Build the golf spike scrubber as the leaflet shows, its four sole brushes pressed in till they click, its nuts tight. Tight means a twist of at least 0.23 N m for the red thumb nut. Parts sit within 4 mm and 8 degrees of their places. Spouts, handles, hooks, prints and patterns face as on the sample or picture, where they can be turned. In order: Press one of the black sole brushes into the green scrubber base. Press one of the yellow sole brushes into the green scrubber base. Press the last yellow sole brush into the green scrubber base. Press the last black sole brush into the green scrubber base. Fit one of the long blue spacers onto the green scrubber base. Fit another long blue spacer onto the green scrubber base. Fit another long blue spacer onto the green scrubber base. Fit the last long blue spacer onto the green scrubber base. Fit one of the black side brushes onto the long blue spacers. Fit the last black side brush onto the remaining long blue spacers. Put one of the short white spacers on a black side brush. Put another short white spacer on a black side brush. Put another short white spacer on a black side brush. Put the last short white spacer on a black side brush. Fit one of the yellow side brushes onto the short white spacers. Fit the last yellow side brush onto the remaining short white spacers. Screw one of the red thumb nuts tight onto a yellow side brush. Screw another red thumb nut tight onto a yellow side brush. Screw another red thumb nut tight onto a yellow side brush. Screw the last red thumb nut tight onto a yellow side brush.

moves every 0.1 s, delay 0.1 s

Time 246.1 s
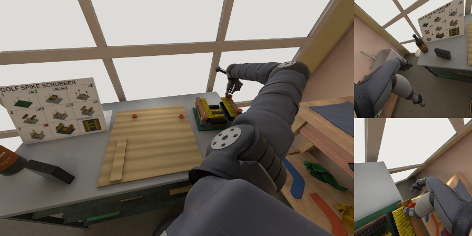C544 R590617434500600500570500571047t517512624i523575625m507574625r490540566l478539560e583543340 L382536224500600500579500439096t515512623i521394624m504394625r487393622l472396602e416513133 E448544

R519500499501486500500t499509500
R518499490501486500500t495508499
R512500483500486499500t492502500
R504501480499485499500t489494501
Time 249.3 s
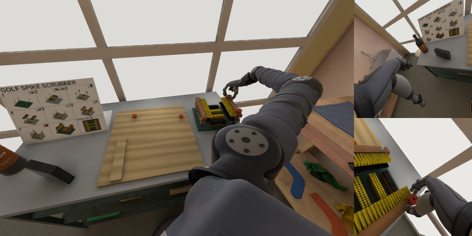C544 R587618425500600500442500581041t515519625i523575625m507574625r490540566l478539560e591551332 L382536224500600500579500439096t515512623i521394624m504394625r487393622l472396602e415513134 E448544

hold
hold
hold
hold
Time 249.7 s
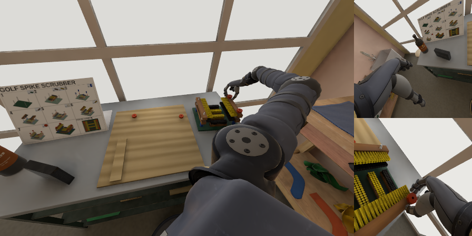C544 R588618425500600500442500581041t515519625i523575625m507575625r490540566l478539560e591552332 L382536224500600500579500439096t515512623i521394624m504394625r487393622l472396602e415513133 E448544

R501500500
hold
hold
hold
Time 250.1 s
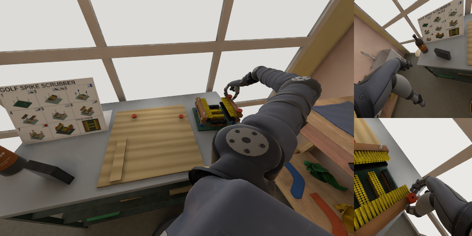C544 R588618425500600500442500581041t515519625i523575625m507574625r490540566l478539560e591552332 L382536224500600500579500439096t515512623i521394624m504394625r487393622l472396602e415513133 E448544

R498499502
R495499505
R488500505
R482501503
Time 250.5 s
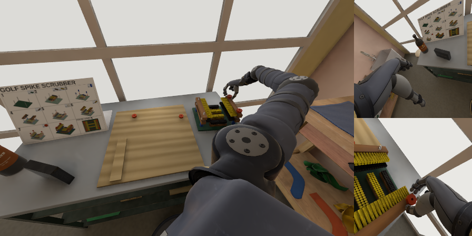C544 R586618427500600500442500581041t515519625i523575625m507574625r490540566l478539560e590552333 L382536224500600500579500439096t515512623i521394624m504394625r487393622l472396602e415513133 E448544

R480500506
R482500510
R484501508t501507499
R488501502t499509499
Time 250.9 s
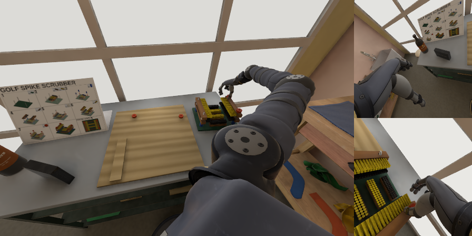C544 R579618429500600500442500581046t516514625i523575625m507575625r490540566l478539560e588552335 L382536224500600500579500439096t515512623i521394624m504394625r487393622l472396602e415513134 E448544

R502500490t499504499
R517499482t499500500
R527499487
R527499498
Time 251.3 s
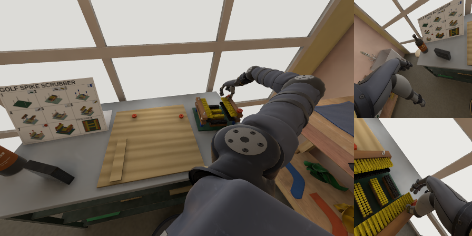C544 R582618425500600500442500581040t515520624i523575625m507575625r490540566l478539560e592550331 L382536224500600500579500439096t515512623i521394624m504394625r487393622l472396602e415513133 E448544

R517500504t500499500
hold
hold
hold
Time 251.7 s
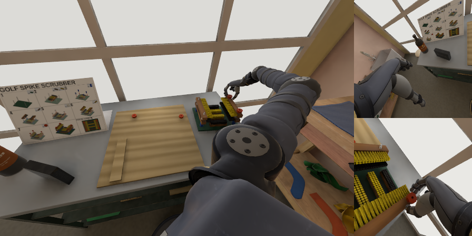C544 R588618425500600500442500581041t515519624i523575625m507575625r490540566l478539560e591552331 L382536224500600500579500439096t515512623i521394624m504394625r487393622l472396602e415513133 E448544

hold
hold
R500500500500502500500t500508500i500492500m499492500
R500501500500505500500t500511500i500488500m499488500
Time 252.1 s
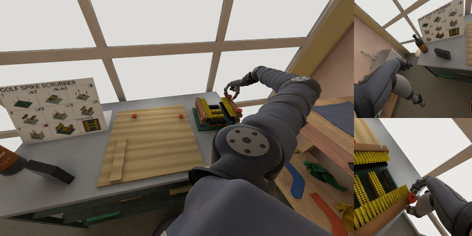C544 R588618425500600500442500582040t515519624i523575625m507574625r490540566l478539560e591552332 L382536224500600500579500439096t515512623i521394624m504394625r487393622l472396602e415513133 E448544

R500500500500508500500t500505500i500495500m500495500
R501499499500513500500t501504499i500499499m500499499r500500499l500501499
R502500499500523500500t502514496i499496498m500496497r500500497l501500498
R501500499500531500500t503523492i499490496m499490495l501500497
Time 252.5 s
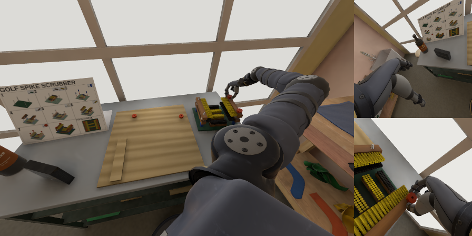C544 R588618425500600500457500590027t515526624i524569625m506569625r490540566l478539559e593550330 L382536224500600500579500439096t515512623i521394624m504394625r487393622l472396602e415513133 E448544

R501499499500532500500i498489497m499489496r500500497l501501497
R500499500500530500500t502522493i498485496m500487496r500500497l501501497
R500499500500528500500r500500497
R501499500500527500500r500500497l500500498
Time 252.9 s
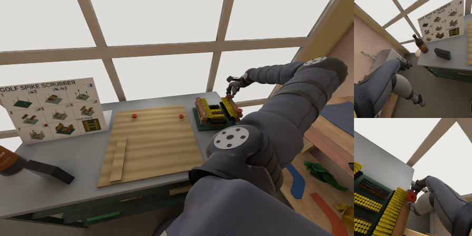C544 R588618425500600500501500600024t515528623i524568625m506567625r490540561l479540555e592537328 L382536224500600500579500439096t515512623i521394624m504394625r487393622l472396602e415513133 E448544

R501499500500528500500t502523492i498487496r500500497l500500498e473471516
R500499499500529500500
R500499499500533500500m499489496r500501498l500501498
R501499499500538500500
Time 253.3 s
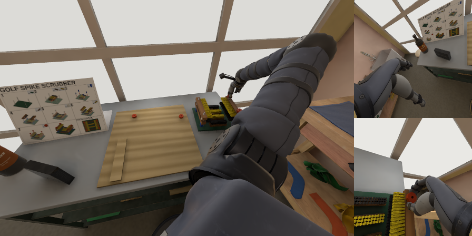C544 R588618425500600499541500591024t514528624i524567625m507567625r490540558l479540553e581526335 L382536224500600500579500439096t515512623i521394624m504394625r487393622l472396602e415513133 E448544

R501499499501540500500
R502499499501541500500t503523492r500501499l500501499
R502499500500541500500
R501499500500540500500e492529516
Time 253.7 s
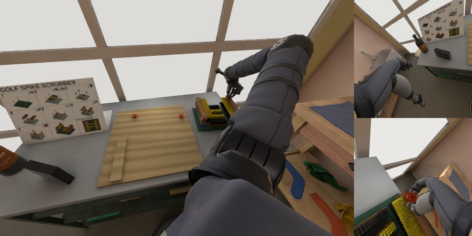C544 R588618425500600500585500552024t514528624i524567625m506567625r490541557l478541552e574528341 L382536224500600500579500439096t515512623i521394624m504394625r487393622l472396602e415513133 E448544

R501499499500530500500t504524492r499501499
R502499499500518500500
R502499499500512500500
R501499499500510500500e503518501
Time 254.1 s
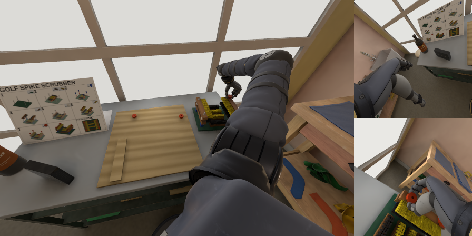C544 R588618425500600500599500515024t513528624i524567625m506567625r490542556l478542551e572538346 L382536224500600500579500439096t515512623i521394624m504394625r487393622l472396602e415513133 E448544

R501499499500509500500 L501500499
R501499499500509500500e504524501
R503498499500510500500e505533500
R504498499500510500500t506525492i498489497r500501500
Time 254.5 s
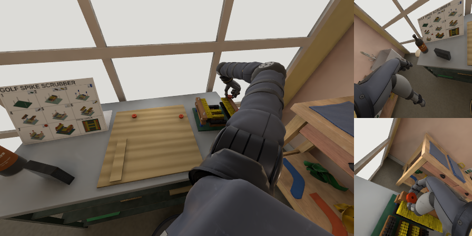C544 R588618425500600500600500501024t513527624i524567625m506566625r490542556l478542551e573547347 L382536224500600500579500439096t515512623i521394624m504394625r487393622l472396602e415513133 E448544

R502499498500508500500e500535500 Le500500500
hold
hold
hold
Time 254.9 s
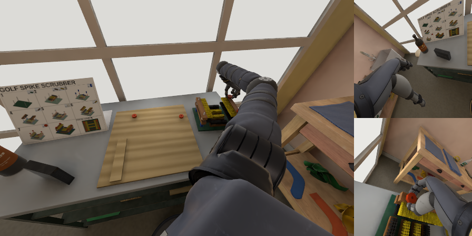C544 R588618425500600500600500492024t514527624i523566625m506566625r490543556l478542551e574559347 L382536224500600500579500439096t515512623i521394624m504394625r487393622l472396602e415513133 E448544

R501499499
hold
Rt506526491
R501499499500497500500t503514496i499495498m500495498
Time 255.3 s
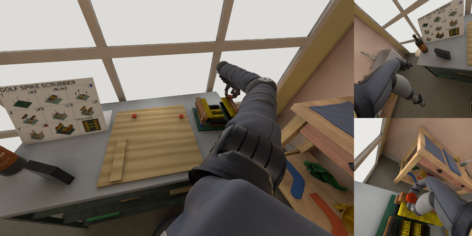C544 R588618425500600500600500492024t514527624i523566625m506566625r490543556l478542551e574560347 L382536224500600500579500439096t515512623i521394624m504394625r487393622l472396602e415513133 E448544

R501499499500492500500t500501500i500501500m500499500
R501499499500488500500t500499500i500502500m500501500e502460498
R500499499500485500500t500498500i500503500m500503500
R500500500500479500500t499498499i500504500m500505500
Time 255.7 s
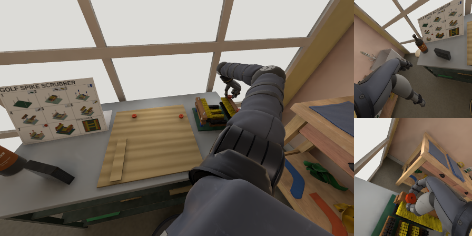C544 R588618425500600500600500504028t515524624i523568625m506566625r490543556l478542551e574549347 L382536224500600500579500439096t515512623i521394624m504394625r487393622l472396602e415513133 E448544

R500500500499469500500t499494499i500506500m500507500r500499502l500499501
R500500499499462501500t500495500i500504500r500498504l500500503
R500500498500458501500t501498500r500499503l500499504
R500500498500456500500t501500501i500501501r500499506
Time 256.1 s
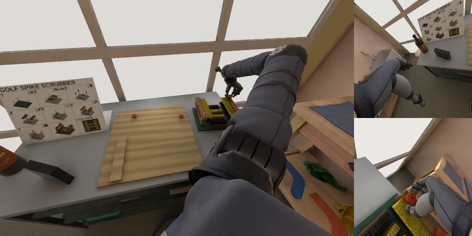C544 R588618425500600500586500550040t514519624i523573625m506574625r490541559l478541553e576533343 L382536224500600500579500439096t515512623i521394624m504394625r487393622l472396602e415513133 E448544

R500499499500458500500l501498504
R500500501500461501500r500499505
R500500501501465501500r500500502l501499503
R500499501501470500500r500500502
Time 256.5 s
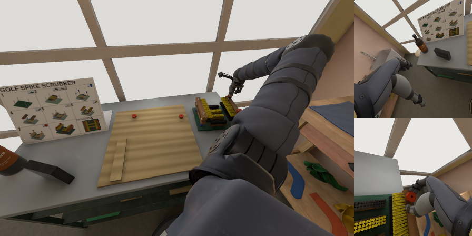C544 R588618425500600499541501591040t515519625i523574626m506574625r490540565l479539558e581526336 L382536224500600500579500439096t515512623i521394624m504394625r487393622l472396602e415513133 E448544

R501499500500472500500r500500501
R501500500500472500500l500500501
R500500500500471500500
R499500500500471499500
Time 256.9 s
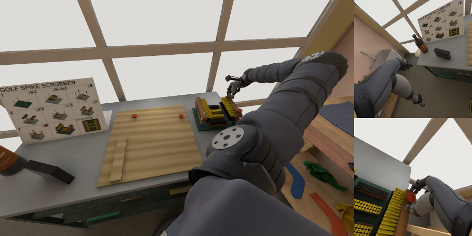C544 R589618425500600500501500600040t515519625i523574626m506574625r490540566l479539559e590534330 L382536224500600500579500439096t515512623i521394624m504394625r487393622l472396602e415513133 E448544

R499500500500470499500
R499500500500465500500
R499500501500461500500
R499499501501471500500
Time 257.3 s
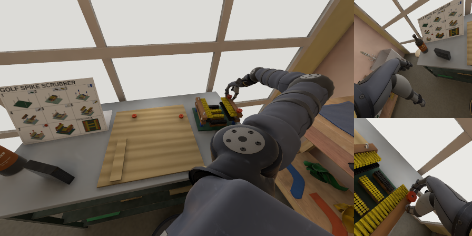C544 R588618425500600499454501589040t515519625i523574626m506574625r490540566l479539560e593548329 L382536224500600500579500439096t515512623i521394624m504394625r487393622l472396602e415513133 E448544

R499499501501487500500
hold
hold
R500498499500502500500t500502500i500497500m500499501
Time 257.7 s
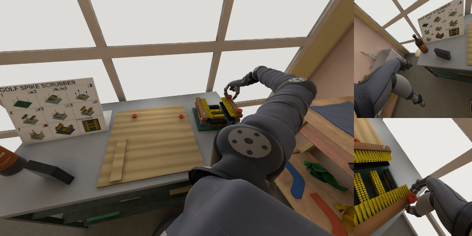C544 R588618425500600500438500578040t515519625i523574626m506574625r490540566l479539560e590553333 L382536224500600500579500439096t515512623i521394624m504394625r487393622l472396602e415513133 E448544

R500498499500505500500t500511500i500489500m500491501
R500500500500509500500t500505499i500497499m500498499
R500500500500513500500t501516496i499492498m500493497r500500498l500500498
R500500499500519500500t502525491i499488496m500489495r500500497l501500497
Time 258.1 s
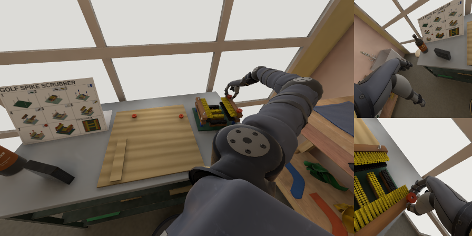C544 R588618425500600500446500584029t515525624i524569625m506570625r490540566l479539560e592552331 L382536224500600500579500439096t515512623i521394624m504394625r487393622l472396602e415513133 E448544

R501499499500523500500t503527491i499486496m500487496r500500497
R501499500500525499500t504520494i498490497m499490497r500500497l501501497
R501499500500524500500t506521493i498489497m499488496r500500497
R501499500500515500500t507525491i497488496m499487495r500500497l500500498
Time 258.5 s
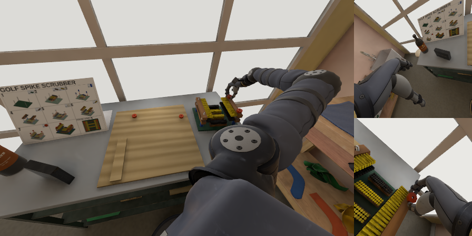C544 R588618425500600500476500597024t512528623i524566625m507569625r490540562l479540556e594545327 L382536224500600500579500439096t515512623i521394624m504394625r487393622l472396602e415513133 E448544

R502499500500506500500t508528489i498487496m499485494r500500497l500500498
Rt508529489i497486496m499484494l500500498
Rt509529489r500501497l500501498
R502499500500502500500t509528489m499485494l500501498
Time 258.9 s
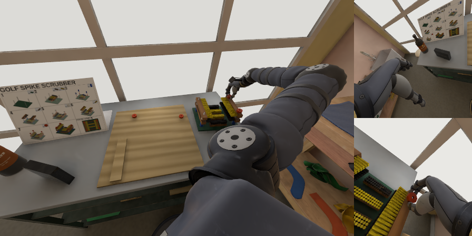C544 R588618425500600500485500599024t512529623i524566625m507569624r490540559l479540553e593541327 L382536224500600500579500439096t515512623i521394624m504394625r487393622l472396602e415513133 E448544

R502499500500512500500t509526490i498487496m499486495e493483504
R503499500500523500500i498488496r500501499l500501499
R503499500500527499500t508525491m499487495
R502499500500528499500t508524491r500501499
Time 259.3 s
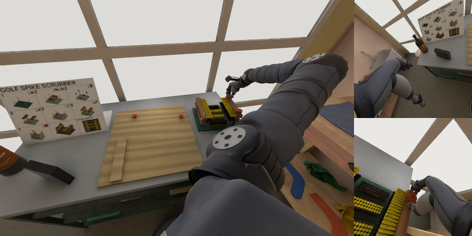C544 R588618425500600500507500600024t513529623i524566625m506569624r490541557l478541551e590535329 L382536224500600500579500439096t515512623i521394624m504394625r487393622l472396602e415513133 E448544

R502499500500529500500r499501499
R503499499500530500500t509524492i498489497r499501499
R503499499500526500500t511523492
R504499499500514499500
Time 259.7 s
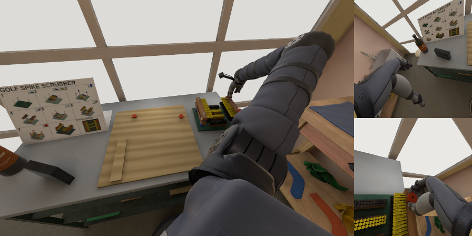C544 R587618425500600500545500589024t511529623i525566625m506569624r490542556l478542551e580525336 L382536224500600500579500439096t515512623i521394624m504394625r487393622l472396602e415513133 E448544

R504499498500505499500
hold
Rt513523492i497490497r500501500
R503499498499506500500t514528489i497488496m499484494
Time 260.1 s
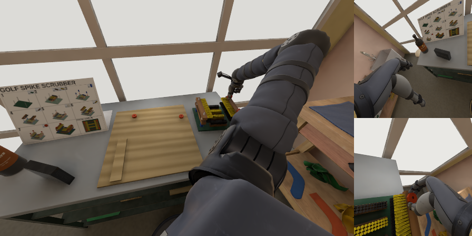C544 R587618425500600501551499586023t511529623i525565625m507569624r490542556l478542551e578524337 L382536224500600500579500439096t515512623i521394624m504394625r487393622l472396602e415513133 E448544

R503499498499515500500t514529488i497487495m499484493
R503499498499521500500t514530488m499483493
R503499498499523499500t515530488
R503499498500520499500m498483493
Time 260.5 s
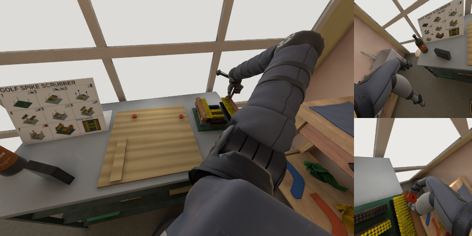C544 R587618425499600500567500574023t511529623i525565624m507569624r490543556l478542551e576525339 L382536224500600500579500439096t515512623i521394624m504394625r487393622l472396602e415513133 E448544

R503499497500512499500
hold
Rt517530487
hold
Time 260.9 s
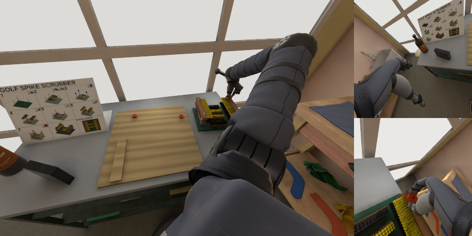C544 R587618425500600501576500565023t511529623i525565624m507569624r490543556l478542551e575527340 L382536224500600500579500439096t515512623i521394624m504394625r487393622l472396602e415513133 E448544

R504499497499499500500t510517495i498493498m499490497
R504498497499492500500t501501500i500499500m500499500
R504498497500487500500t500499500i500501500m500501500
R503498497500488499500t500498500i500502500m500503500
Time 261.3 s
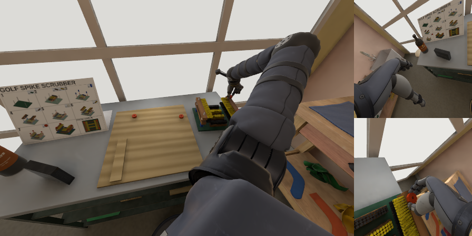C544 R588618425500600500570500572026t511527624i525566625m507570625r490543556l478542551e576526340 L382536224500600500579500439096t515512623i521394624m504394625r487393622l472396602e415513133 E448544

R502493497500493499500t500498500i500503500m500504500
R500483498500497500500t500492500i499506500m500506500r500499502l500499501
R489477496t502493500i499507500m500504500r500498503
R470481491499499500500t503495500i499505500m499500500r500497504l501498505
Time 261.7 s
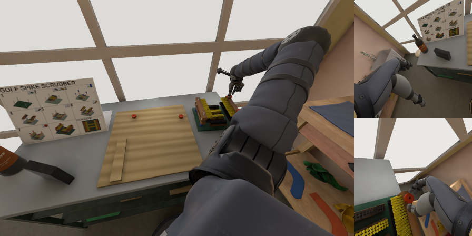C544 R587613425500600501562500578037t511522624i525572625m507575625r490542557l478541552e577523337 L382536224500600500579500439096t515512623i521394624m504394625r487393622l472396602e415513133 E448544

R455488488i499501500r500499506l501499504e488481498
R449495487500499500500m500499500
R448500487500499500500r500500504l500500502
R448502487
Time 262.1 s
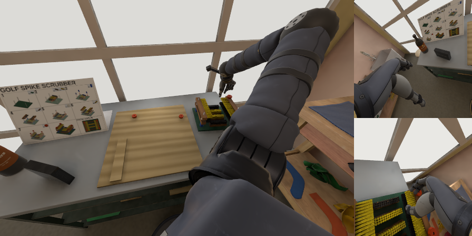C544 R568609420500600501561499579041t514519624i524574625m506574625r490541563l478540556e573515336 L382536224500600500579500439096t515512623i521394624m504394625r487393622l472396602e415513133 E448544

R448502487499498500500r500500502l500500502
R448501486e488500508
R447502486500499501500r500500501l501500502e487501509
R447502486500499501500e487505511
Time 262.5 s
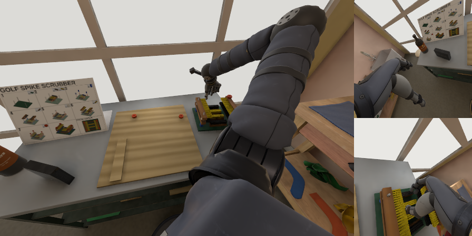C544 R545609414501600500560500580041t514519624i524574625m507575625r490541566l478539558e568514339 L382536224500600500579500439096t515512623i521394624m504394625r487393622l472396602e415513133 E448544

R449507487e486510514
R451514488500498500500e483515518
R455523488e479519521
R460532490e475520521
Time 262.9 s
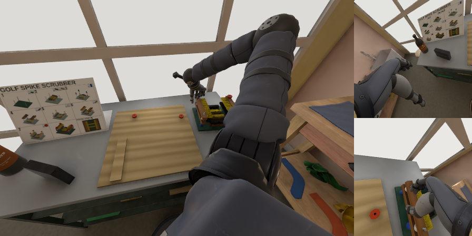C544 R523614408501600500558499582041t514519624i524574625m507575625r490540566l479539559e561518345 L382536224500600500579500439096t515512623i521394624m504394625r487393622l472396602e415513133 E448544

R464539491500499501500e469521521
R466541492e463519519
R473538493500499501500
R484532495
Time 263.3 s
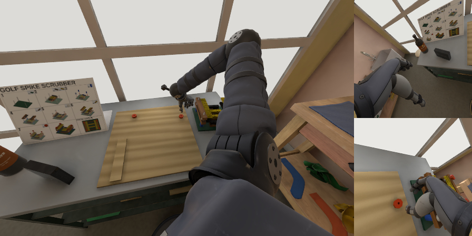C544 R507630404501600500557499582041t514519624i524574625m507575625r490540566l479539559e547527354 L382536224500600500579500439096t515512623i521394624m504394625r487393622l472396602e415513133 E448544

R493522498
R499510499i500501500
hold
hold
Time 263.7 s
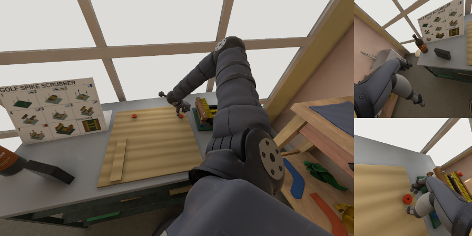C544 R504638403500600500557500582041t514519624i524575625m507575625r490540566l479539559e539532357 L382536224500600500579500439096t515512623i521394624m504394625r487393622l472396602e415513133 E448544

hold
hold
hold
R500499501
hold
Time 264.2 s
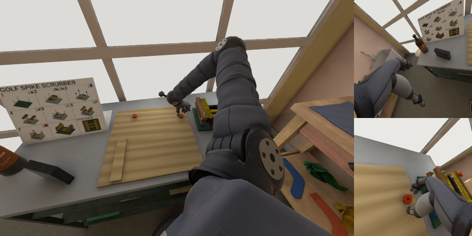C544 R505638403500600500557500582041t514519624i524575625m507575625r490540566l479539559e540531357 L382536224500600500579500439096t515512623i521394624m504394625r487393622l472396602e415513133 E448544

hold
R499500500
hold
R500501500
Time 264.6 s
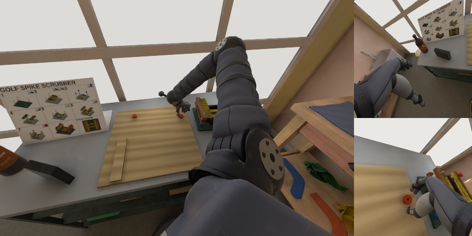C544 R504638403500600500557500582041t514519624i524575625m507575625r490540566l479539559e539531357 L382536224500600500579500439096t515512623i521394624m504394625r487393622l472396602e415513133 E448544

R500506500
R500513499
R500517499
R500516500
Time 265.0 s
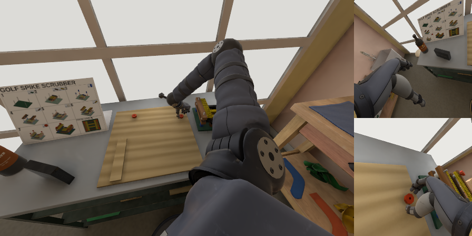C544 R504642403500600500557500582041t514519624i524575625m507575625r490540566l479539559e538533358 L382536224500600500579500439096t515512623i521394624m504394625r487393622l472396602e415513133 E448544

R500509501
hold
hold
R500500499t501503500i500499500m500499500
